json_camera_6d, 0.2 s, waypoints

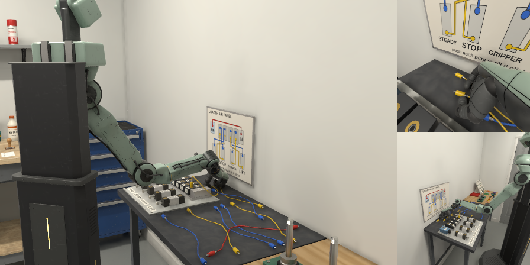R 66 280 1982, -31 79 53, 77 -12 63, 12, tips 22 34 129, 23 78 130, 8 53 89, -13 48 80. Base. Camera 651, 0 -98 -19
{"arm": {"position": [0.066, 0.280, 1.982], "rotation": [-0.558, -0.605, 0.568, 0.770, -0.121, 0.627], "gripper": 0.012, "thumb": [0.022, 0.034, 0.129], "index": [0.023, 0.078, 0.130], "middle": [0.008, 0.053, 0.089], "ring": [-0.013, 0.048, 0.080]}, "base": [0.000, 0.000, 0.000]}

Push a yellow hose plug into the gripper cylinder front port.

{"arm": {"position": [0.064, 0.291, 1.988], "rotation": [-0.555, -0.603, 0.573, 0.773, -0.118, 0.624], "gripper": 0.007, "thumb": [0.023, 0.039, 0.127], "index": [0.024, 0.073, 0.128], "middle": [0.007, 0.053, 0.089], "ring": [-0.013, 0.048, 0.079]}, "base": [0.000, 0.000, 0.001]}
